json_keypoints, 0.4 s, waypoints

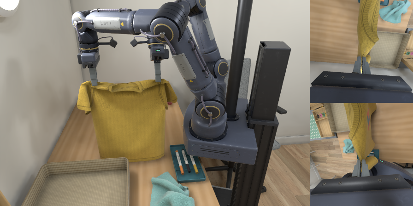R 270 172 1159, -11 29 -95, 33 -89 -31, 3. L 500 262 1160, -1 0 -100, -35 94 0, 4. Base. Camera 46 1000 1473, 25 -86 -44, -96 -27 -2
{"right": {"points": [283.6, 137.5, 1272.8, 266.2, 182.6, 1162.4, 273.9, 161.8, 1155.1]}, "left": {"points": [500.3, 262.4, 1279.9, 495.6, 272.9, 1159.8, 503.9, 250.8, 1159.9]}, "base": [0.0, 0.0, 0.000]}

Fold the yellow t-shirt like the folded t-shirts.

{"right": {"points": [295.1, 105.1, 1247.9, 279.8, 145.5, 1135.5, 286.7, 127.0, 1129.8]}, "left": {"points": [513.9, 226.4, 1254.4, 509.9, 235.5, 1134.3, 517.3, 216.0, 1134.4]}, "base": [0.1, 0.0, 0.000]}
